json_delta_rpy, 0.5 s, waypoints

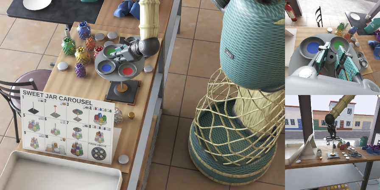R 645 -241 1079, 32 -66 -67, -90 -43 -1, 25. Base. Camera 1120 879 2388, -28 -53 -80, -87 50 -3

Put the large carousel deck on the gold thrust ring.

{"arm": {"position": {"x": 0.0, "y": 0.3, "z": -131.2}, "grip": 0.11}, "base": {"forward": 0.1, "left": 0.0, "turn_left": 0.0}}
